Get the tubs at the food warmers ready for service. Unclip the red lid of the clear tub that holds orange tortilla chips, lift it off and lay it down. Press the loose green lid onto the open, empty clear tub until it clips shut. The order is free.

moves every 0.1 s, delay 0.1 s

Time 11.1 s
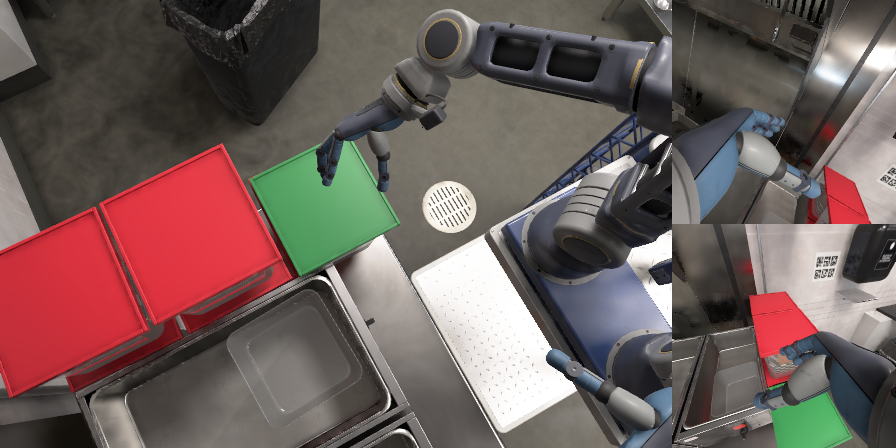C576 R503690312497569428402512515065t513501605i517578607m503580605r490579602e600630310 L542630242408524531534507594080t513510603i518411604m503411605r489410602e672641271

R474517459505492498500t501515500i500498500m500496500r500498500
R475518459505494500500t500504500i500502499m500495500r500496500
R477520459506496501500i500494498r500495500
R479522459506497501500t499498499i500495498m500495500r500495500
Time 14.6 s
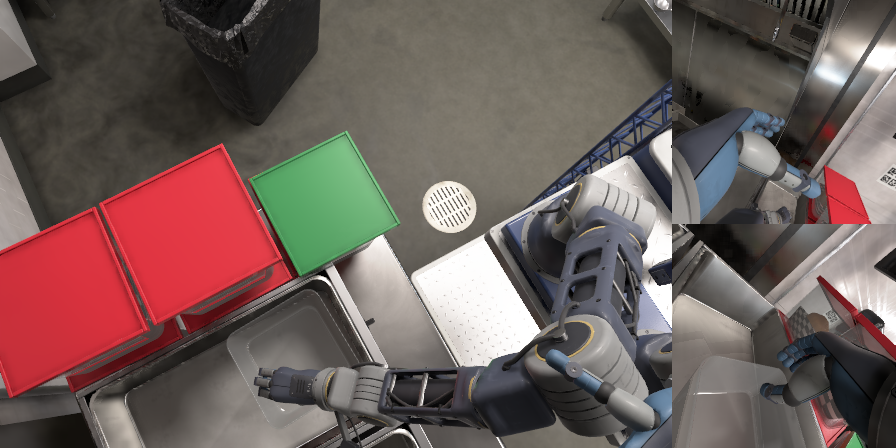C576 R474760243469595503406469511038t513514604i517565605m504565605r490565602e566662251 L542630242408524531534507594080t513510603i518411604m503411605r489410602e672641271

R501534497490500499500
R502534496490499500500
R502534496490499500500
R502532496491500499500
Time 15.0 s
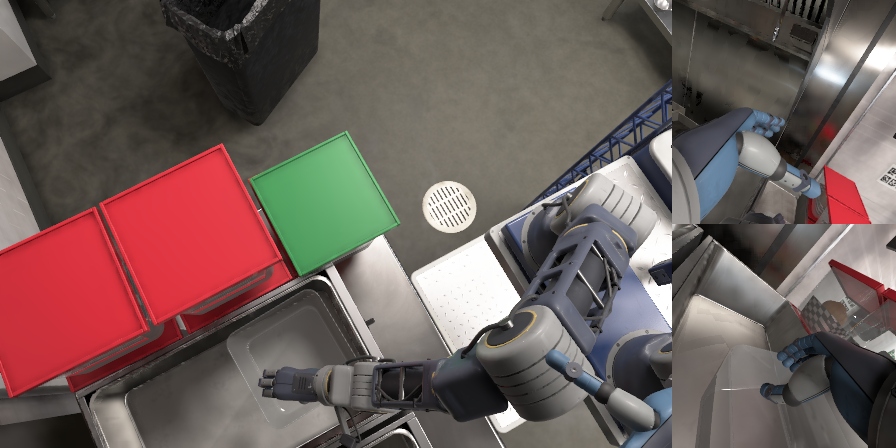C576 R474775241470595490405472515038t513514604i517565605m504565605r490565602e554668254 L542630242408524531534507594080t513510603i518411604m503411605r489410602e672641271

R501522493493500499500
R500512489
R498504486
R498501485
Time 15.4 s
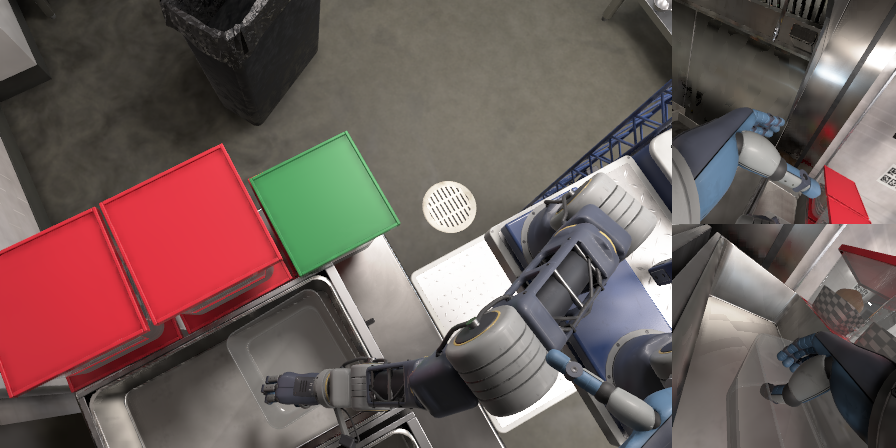C576 R474784237471594482405474517038t513514604i517565605m504565605r490565602e547675255 L542630242408524531534507594080t513510603i518411604m503411605r489410602e672641271

R498498485
R499499485
R499499485t500499501
R499498487
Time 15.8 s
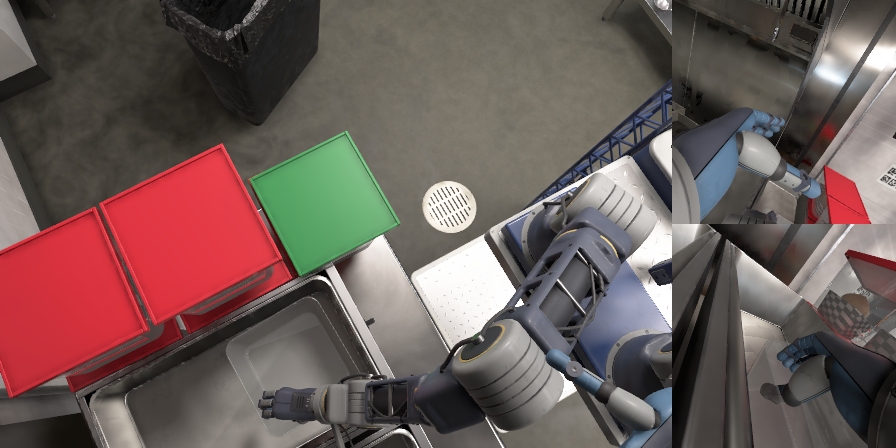C576 R473784230471594482405474517037t513515604i517564605m504565605r490565602e549677251 L542630242408524531534507594080t513510603i518411604m503411605r489410602e672641271

R501492500499500501500
R503484513i501500500
R503473519500500500500
R503465517
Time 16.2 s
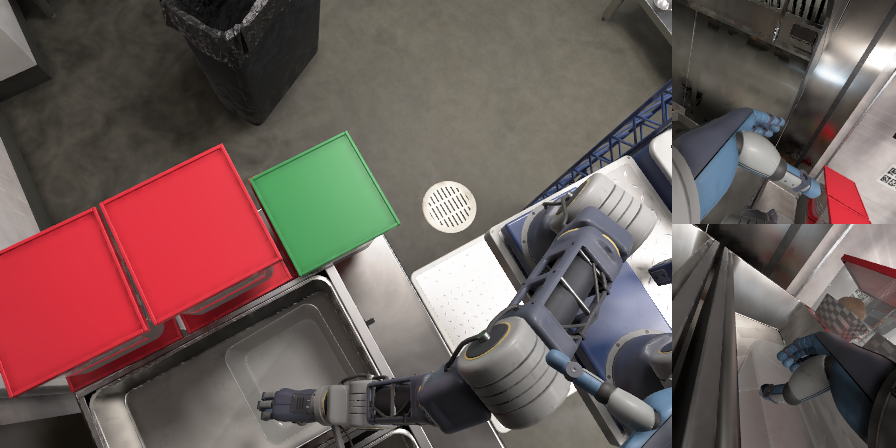C576 R473780231471594481405473517038t512514605i518565605m504565605r490565602e550675251 L542630242408524531534507594080t513510603i518411604m503411605r489410602e672641271

R503461517
R503463515
R502477510
R502492504
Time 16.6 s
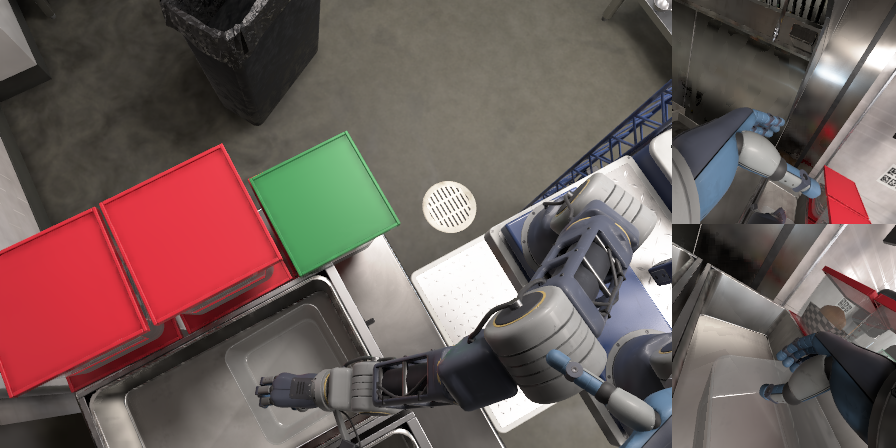C576 R474764238471594481405474517038t512514605i518564605m504565605r490565602e555662259 L543630242408524531534507594080t513510603i518411604m503411605r489410602e672641271

hold
hold
R502492505499496500500
R505485512497491500500
R510482527496488500500
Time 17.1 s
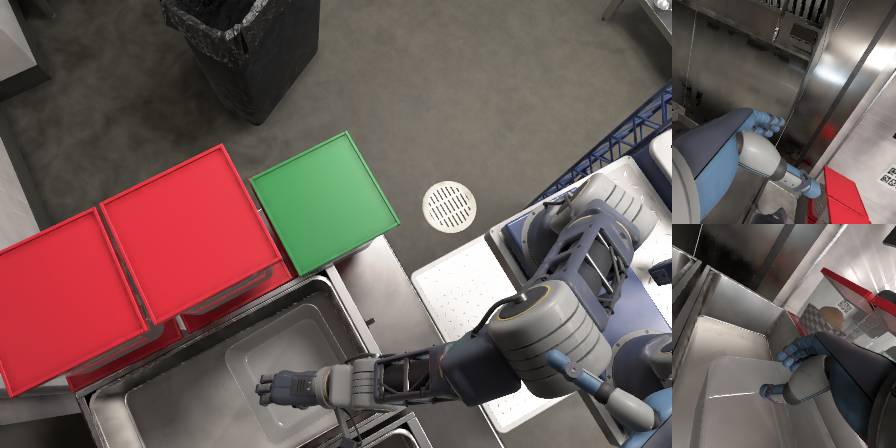C576 R474763239471594481405474515038t512514605i518564605m504565605r490565602e556659262 L542630242408524531534507594080t513510603i518411604m503411605r489410602e672641271

R515483539496486500500
R518485546495486501500
R519488549495487502500
R520492551496489503500
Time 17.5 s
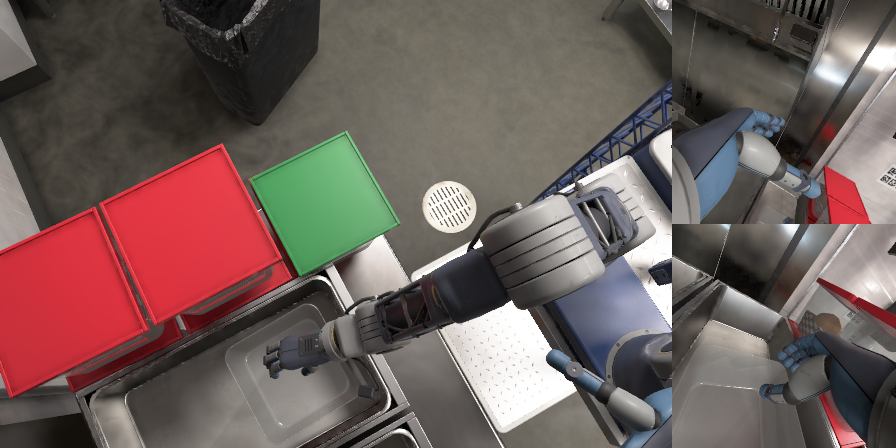C576 R479756253475592470404473498038t512514605i518564605m504565605r490565602e552650285 L542630242408524531534507594080t513510603i518411604m503411605r489410602e672641271

R520494551496490503500
R520495551496490504500
R520495552496490505500
R520497552495491505500
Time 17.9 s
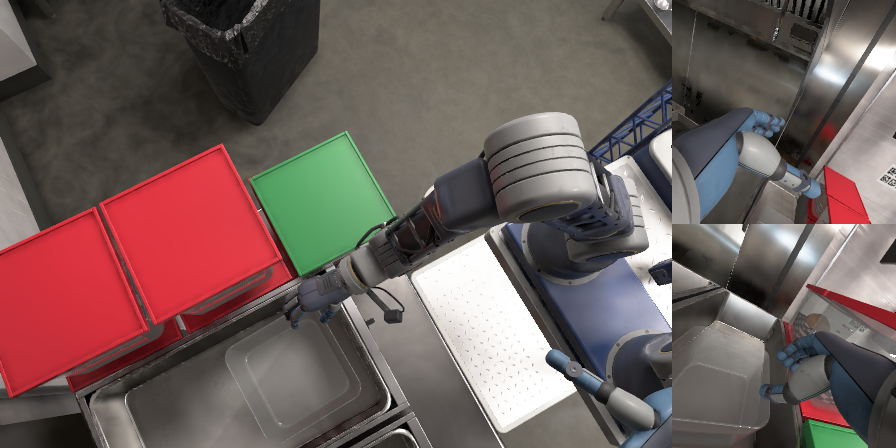C576 R488753275476589461407468485038t512514605i518564605m504565605r490565602e552646305 L542630242408524531534507594080t513510603i518411604m503411605r489410602e672641271

R520498551495492506500
R521499551496493508500
R523499550496493509500
R525501550496494511500
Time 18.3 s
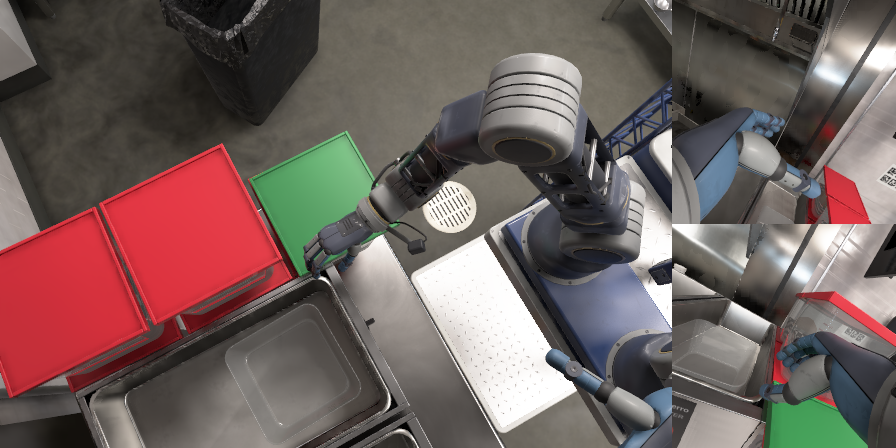C576 R496752297473583452413458476038t512514605i518564605m504565605r490565602e551648322 L542630242408524531534507594080t513510603i518411604m503411605r489410602e672641271

R526502549497495512500
R528503547498497513500
R530505546499498513500
R531507545500500514500
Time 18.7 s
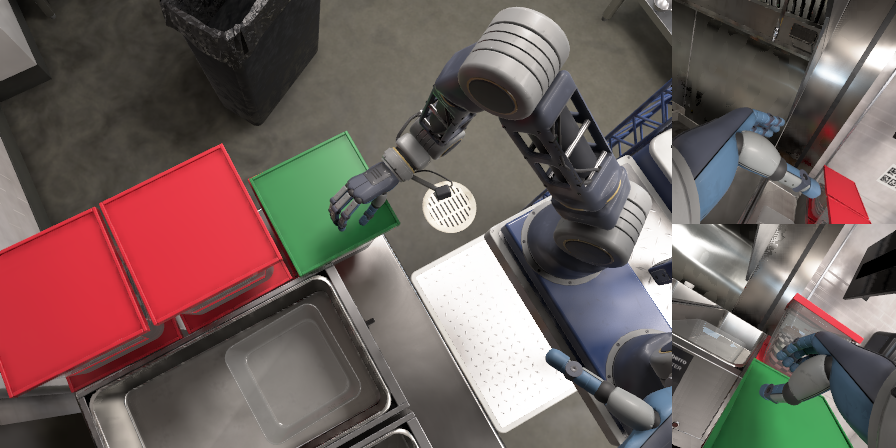C576 R506753319462575446423442473038t512514605i518564605m504565605r490565602e550655341 L542630242408524531534507594080t513510603i518411604m503411605r489410602e672641271

R532508544501502514500
R532510542502504514500
R529513539504505514500
R522513530505506513500e515527538
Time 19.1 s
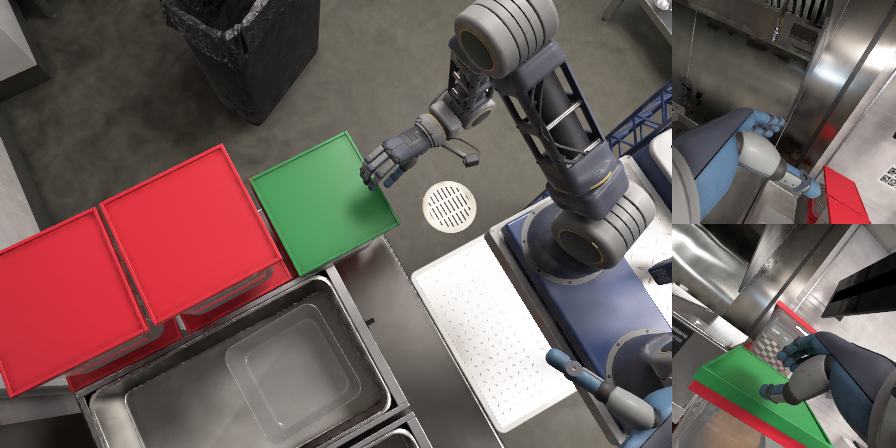C576 R519756338446566448437427474038t512514605i518564605m504565605r490565602e552666360 L542630242408524531534507594080t513510603i518411604m503411605r489410602e672641271

R513511519505506512500e518522532
R505509509505505509500e515516523
R500507503504505506500e509511514
R499504500e504506506
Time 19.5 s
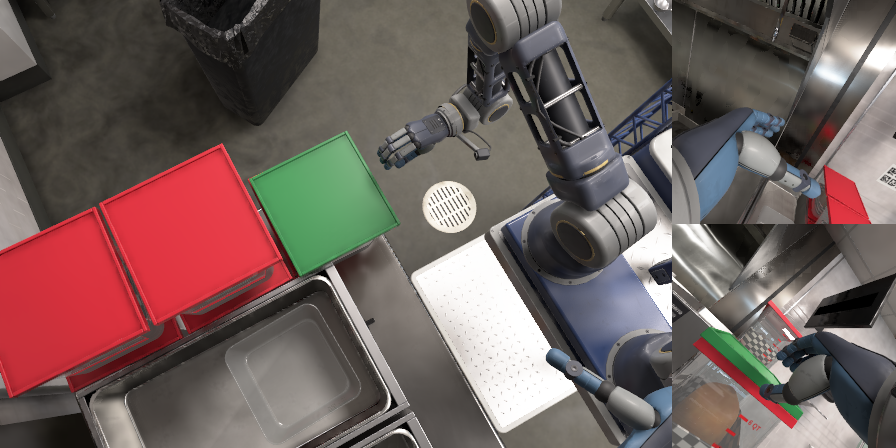C576 R525761348431559458448419473038t512514605i518564605m504565605r490565602e559675374 L542630242408524531534507594080t513510603i518411604m503411605r489410602e672641271

R500501499
hold
hold
hold
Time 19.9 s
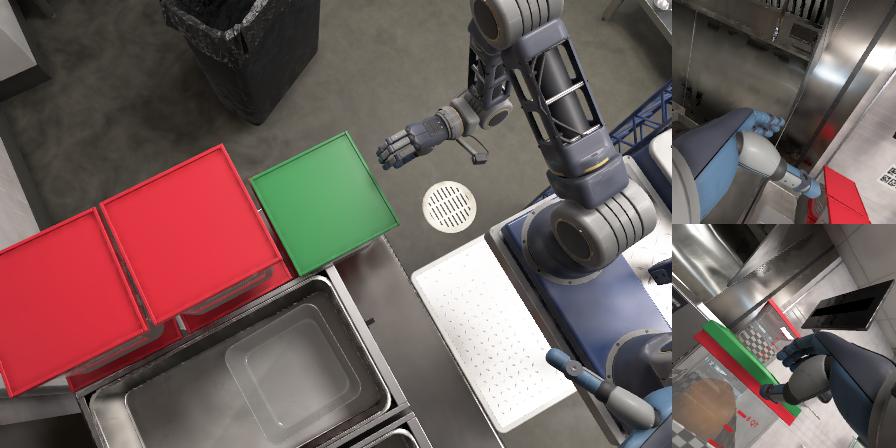C576 R524762348428558461449418473038t512514605i518564605m504565605r490565602e560677376 L542630242408524531534507594080t513510603i518411604m503411605r489410602e672641271

hold
hold
R501500499
hold
R500499499
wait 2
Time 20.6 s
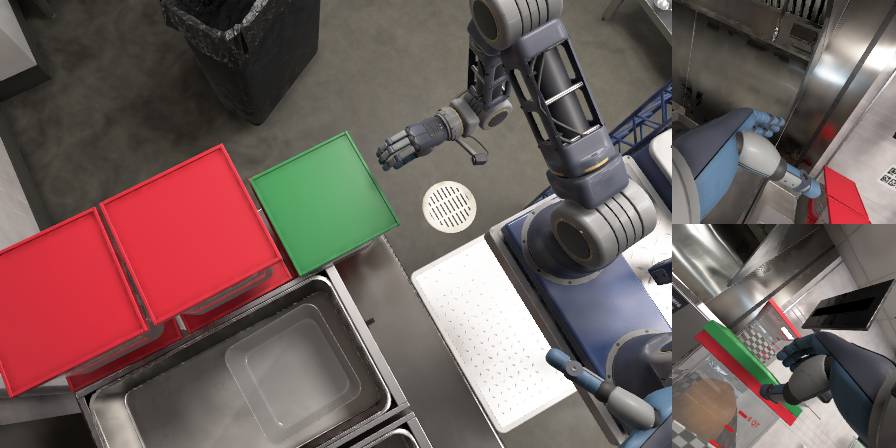C576 R524762347428558461449418473038t512514605i518564605m504565605r490565602e560677376 L542630242408524531534507594080t513510603i518411604m503411605r489410602e672641271

R495503497t500504499i499498500r500499500
R489507493t501510499i499496500m500498500r500498500
R487509492t500506499i500498500m500499500
R487508493t501512498i500493499m500496499r500498500
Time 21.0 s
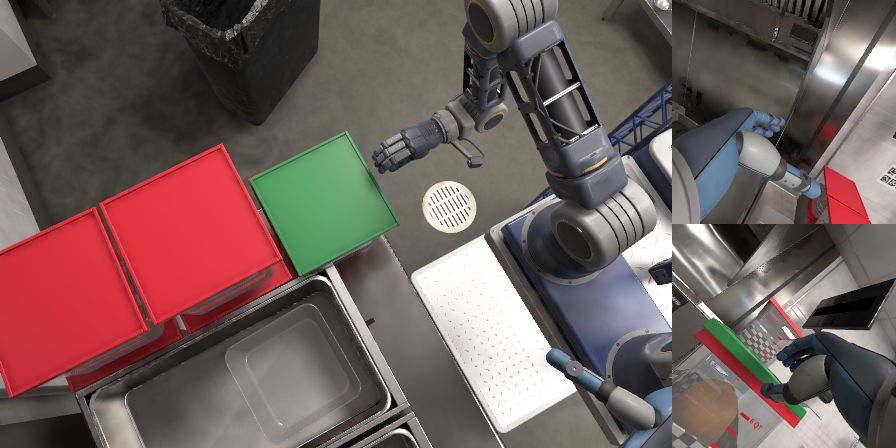C576 R522764346428558461449418473034t513517604i517563605m504564605r490564602e558679375 L542630242408524531534507594080t513510603i518411604m503411605r489410602e672641271

R487508493t500497500i501500500m500498500
R488507493i500501500
R493504495
hold
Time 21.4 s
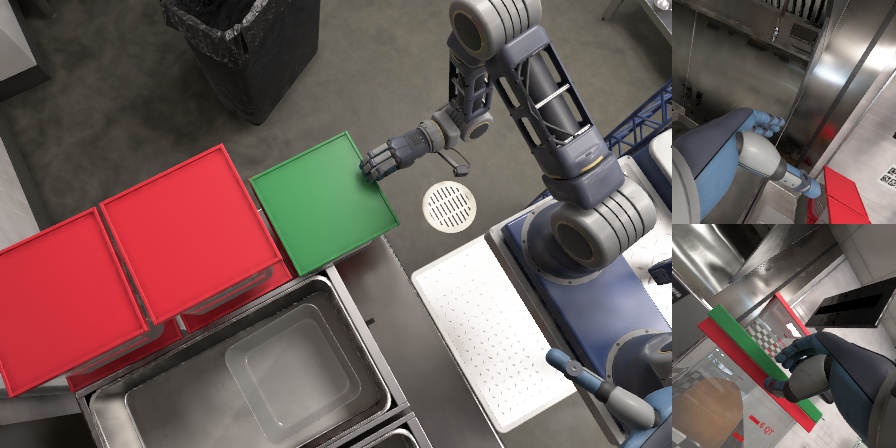C576 R516768343428558461449418473028t513521604i518560605m504561605r490562602e553682374 L542630242408524531534507594080t513510603i518411604m503411605r489410602e672641271

hold
R501499500t500504500i500496500m500496500r500495500
hold
Ri500496500m500496500r500495500
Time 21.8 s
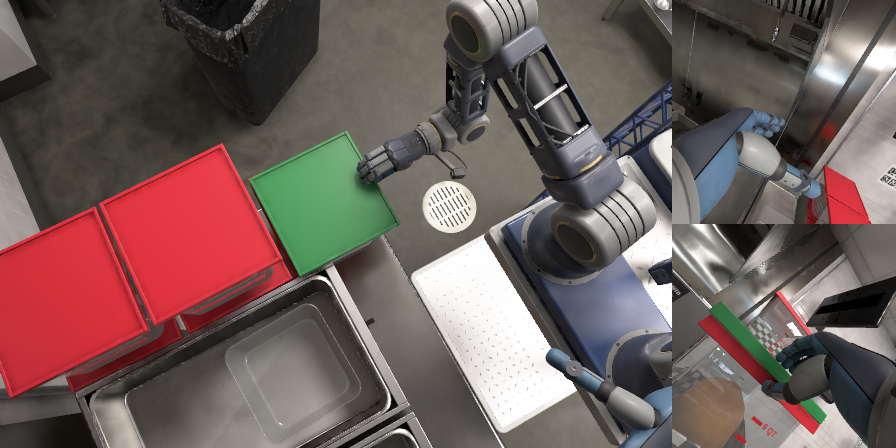C576 R515768342428558461449418473028t513519604i518560605m504560605r490560602e553683374 L542630242408524531534507594080t513510603i518411604m503411605r489410602e672641271

Rt500503500i500496500m500496500r500495500
Rt500503500i500496500m500496500r500495500
Ri500496500m500496500r500495500
Rt499503500i500496500m500496500r500495500
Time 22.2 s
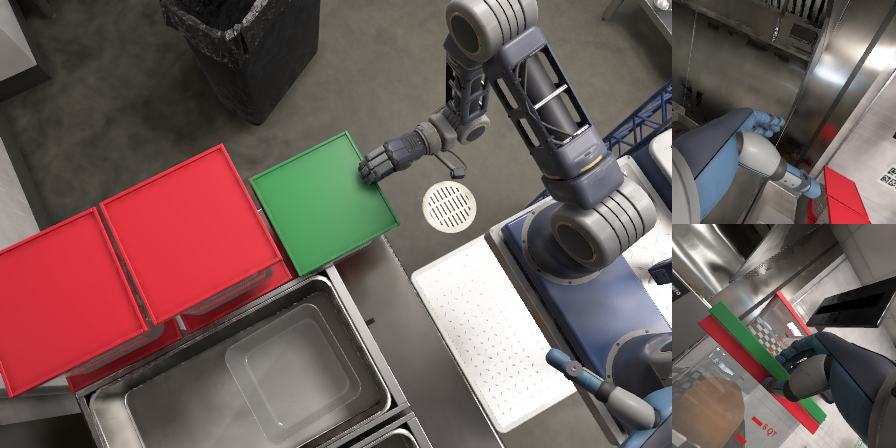C576 R515768342428558461449418473019t513523604i518555605m504555605r490554602e553683374 L542630242408524531534507594080t513510603i518411604m503411605r489410602e672641271

Rt499503500i500496500m500496500r500495500
Ri500498500m500501500r500495500
Rt501506499i500497499m500498499r500498499
Rt502521492i499489496m500494497r500496498
Rt504533484i499481492m500489496r500493497
R501499500t505535481i499480491m500489495
R502492501t505536481i499480491m501487495
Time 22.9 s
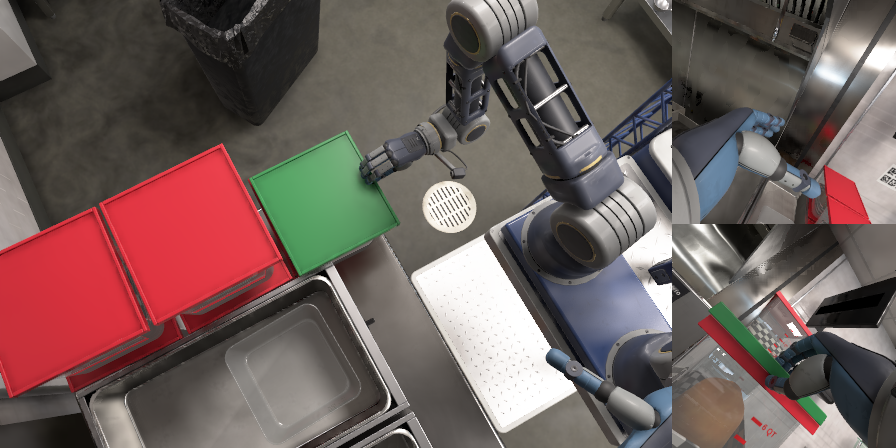C576 R515768342428557461449418473013t513526604i517551605m503553605r489551602e553683374 L542630242408524531534507594080t513510603i518411604m503411605r489410602e672641271

R503484502500500501500
R505476502499500502500t504534481r501493497
R507470503498500504500
R507468504497500505500
